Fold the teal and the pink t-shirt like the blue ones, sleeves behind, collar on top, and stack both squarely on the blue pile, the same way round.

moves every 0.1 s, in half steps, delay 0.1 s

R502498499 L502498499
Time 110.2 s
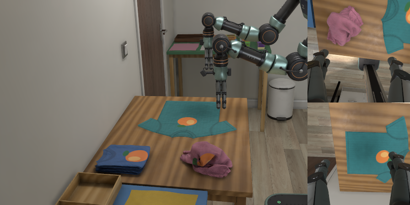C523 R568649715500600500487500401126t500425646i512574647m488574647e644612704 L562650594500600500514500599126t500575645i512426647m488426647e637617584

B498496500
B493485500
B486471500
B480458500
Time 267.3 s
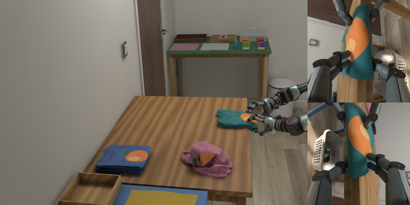C523 R620716681412528463467406507033t500475646i512524647m488525647e740659692 L614716654437529572533594492032t500525646i512476647m488476647e717659592

Rt500505500i500495500m500494500 L502494499t500495500i500506500m500506500
R502494499t500505500i500495500m500494500 L502492499t500495500i500506500m500506500
R502494499t500505500i500495500m500494499 L502492499t500495500i500506500m500506500
R502494499t500506500i500495500m500493499 Lt500494500i500506500m500506500
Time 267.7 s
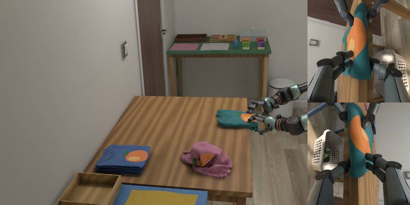C523 R620715680412528463467406507022t500480646i512519647m488519647e741659692 L614715654437529572533594492021t500520646i512483647m488481647e718659592

R504492501t500506500i500495500m500494500 L504494499t500494500i500506500m500507500
Rt500506500i500495500m500494500 Lt500494499i500506499m500507499
R504494501t500506500i500494500m500494500 L502494499t500494499i500507499m500508499
R502494499t500507499i500494499m500493499 L502494501t500493499i500507499m500508499
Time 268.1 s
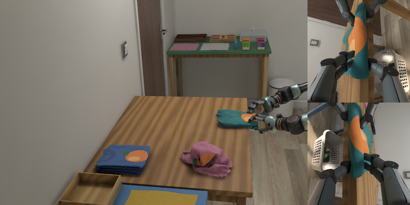C523 R620714681412528463467406507011t500486646i512515647m488514648e741659691 L615714654437529572533594492012t500516646i512487647m488486648e719659592

R502494499t500507499i500494499m500492499 L502494499t500498499i500507499m500508499
R502494499t500503499i500493499m500492499 L504494499t500499499i500508499m500509498
R504496499m500491498 Li500508499m500504498
Ri500492499m500497498 Li500508499
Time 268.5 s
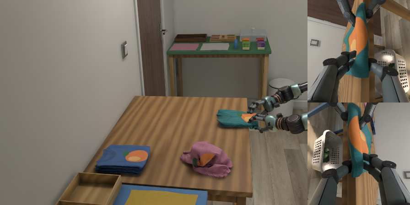C523 R621713680412528463467406507008t500486647i512512648m488511649e742659691 L615713654437529572533594492010t500517647i512491648m488490648e719659592

Ri500492499 Lm500504498
Ri500492498m500498498 Lt500488495i500510495m500511496
Ri500491498 Lt500479490i500516491m500518492
Rt500509497i500493497m500493498 Lt500473486i500520488m500522489
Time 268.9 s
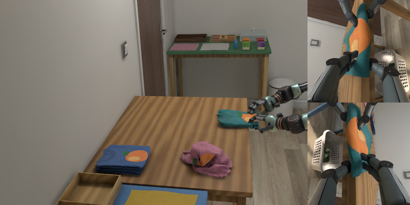C523 R621713680412528463467406508008t500485647i512508649m488511648e742659691 L615713654437529572533594492007t500517646i512493648m488491647e719659592

Rt500518492i500486493m500487494 Lt500474487i500520489m500521490
Rt500526487i500480490m500480491
Rt500527485i500478489m500479490
hold
R502496501
R500490500 L500490500
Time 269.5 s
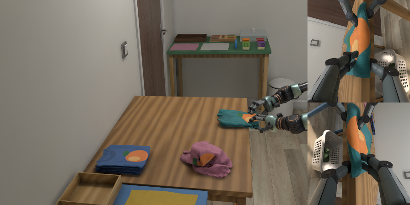C523 R621713680412528463467406508004t500487646i512508648m488509647e742659691 L615713654437528572533594492006t500516646i512493647m488492647e719659592

R498480501499500498500 L498480499501500498500
R495468503499500496500 L496468501499500496500
R493458502497498495500 L491458502500500494500
R491454502497498495500 L489454503500502494500
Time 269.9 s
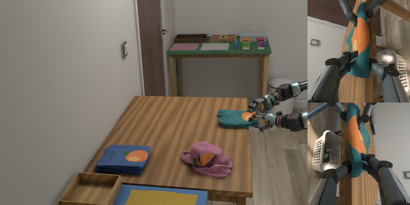C523 R620709681412530462465407508004t500487646i512508648m488509647e743659690 L614709654437530572535593492006t500516646i512493647m488492647e721659592

R487450502498498493500 L489450503500502494500
R486448504 L487448502497502495500
R486446506499500496500 L485448502499502496500
R486448504497500495500 L484448504499500496500
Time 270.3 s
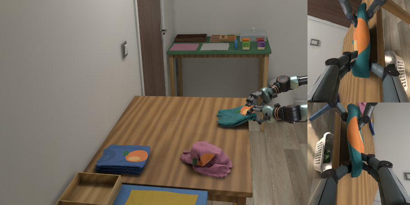C523 R617699681414533461461408509004t500487646i512508648m488509647e743659690 L611699655440533572539591491006t500516646i512493647m488492647e720659592

R482448503499500496500 L484448504499500496500
R482450505499500498500 L482448505
R482450505499500498500 L480450504499500498500
R482452505499500496500 L480450504499500496500
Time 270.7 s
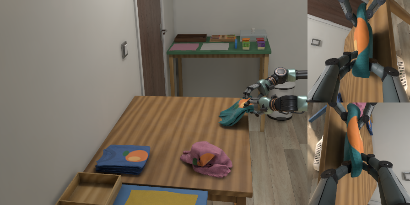C523 R613689682415535461458410510004t500487646i512508648m488509647e740659690 L607689656441535572542590490006t500516646i512493647m488492647e718659594

R480448504 L480448504499500496500
R480450504499500496500 L480450504
R478450504 L479450506499500498500
R477450506499500498500 L477450506
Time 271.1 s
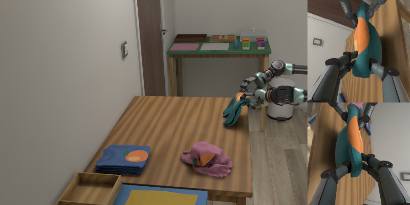C523 R608679683416538461455411510004t500487646i512508648m488509647e735657690 L602679657442537572544589490006t500516646i512493647m488492647e713657595

R477450506 L477450506499500498500
R479450506501500498500 L480452504501498498500
R478452504 L477450506500498500500
R477452506502502501500 L477452506
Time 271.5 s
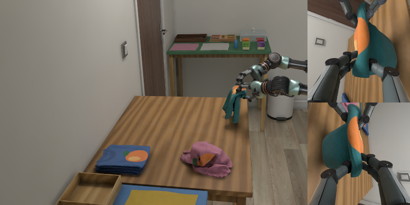C523 R603669684417539460454412510004t500487646i512508648m488509647e729655692 L597670658442539571546588490006t500516646i512493647m488492647e708655597

R477454506 L477452506498498501500
R477452506502502501500 L477454506
R477454506 L475454505500498500500
R477456506500502500500 L475458505500498500500
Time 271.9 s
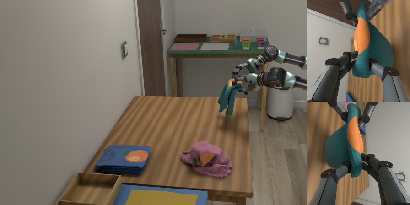C523 R598660686416539462454412510004t500487646i512508648m488509647e723652692 L592660659441539570545588489006t500516646i512493647m488492647e702652599

R477462506 L480462504
R482470505500502500500 L484468504
R489476503 L489474503
R496482501 L496484501
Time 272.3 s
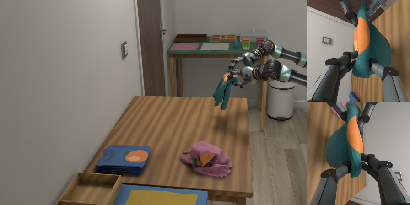C523 R593653687416539463454412511004t500487646i512508648m488509647e718649693 L587653660440539570546588489006t500516646i512493647m488492647e697649600

L500492500500498500500
hold
hold
hold
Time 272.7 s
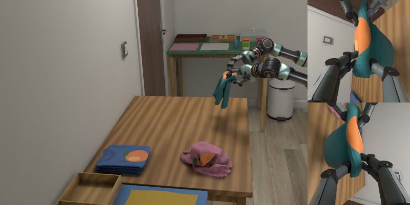C523 R593652687416539463454412511004t500487646i512508648m488509647e718649693 L587652660440539569546588490006t500516646i512493647m488492647e697649600

hold
hold
R504498501
hold
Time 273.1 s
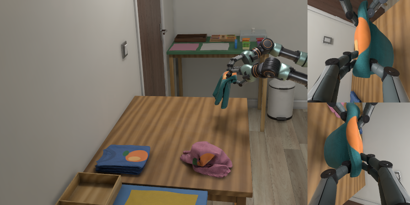C523 R593652687416539463454412511004t500487646i512508648m488509647e718649693 L587652660440539569546588490006t500516646i512493647m488492647e697649601

hold
hold
hold
hold
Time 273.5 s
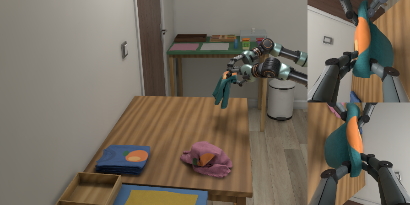C523 R593652687416539463454412511004t500487646i512508648m488509647e718649693 L587652661440539569546588490006t500516646i512493647m488492647e697649601

hold
hold
B504502500
B512505500
B521509500
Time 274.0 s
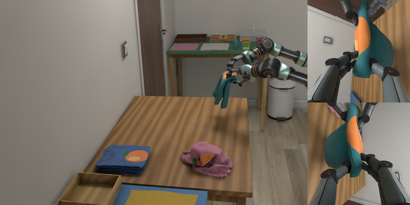C523 R592651687416539463455412511004t500487646i512508648m488509647e716649693 L586651660440539569546588490006t500516646i512493647m488492647e695649600

B529512500
B537516501
B545519501
B551522501
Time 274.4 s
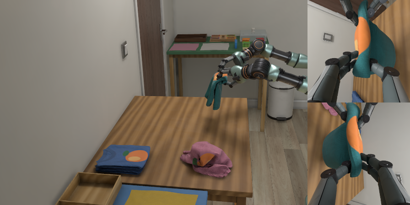C523 R575652684416539463454412511004t500487646i512508648m488509647e700649690 L569652657439539569546588490006t500516646i512493647m488492647e679649597

B556524500
B558525501
B561526501
B563527501
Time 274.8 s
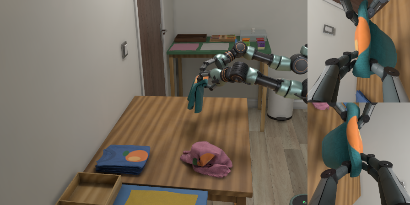C523 R553652679416539463454412511004t500487646i512508648m488509647e681649687 L547652653439539569546588490006t500516646i512493647m488492647e660649594

B565528500
R502498499 B564528501
B561526501
B558525501
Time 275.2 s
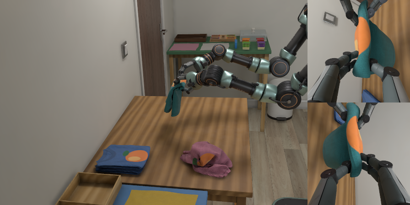C523 R521652672416539463454412510004t500487646i512508648m488509647e646649680 L515653646439539569546588490006t500516646i512493647m488492647e626649587

B554523500
B547520500
B541517501
B534515501
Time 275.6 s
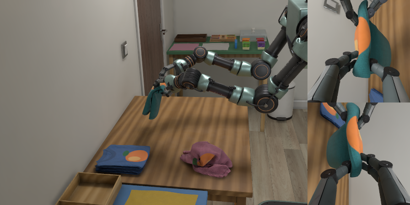C523 R499652668416539462454412510004t500487646i512508648m488509647e624649676 L493652642439539569546588490006t500516646i512493647m488492647e604649583

B526512501
B518508500
B510504500
B503504500
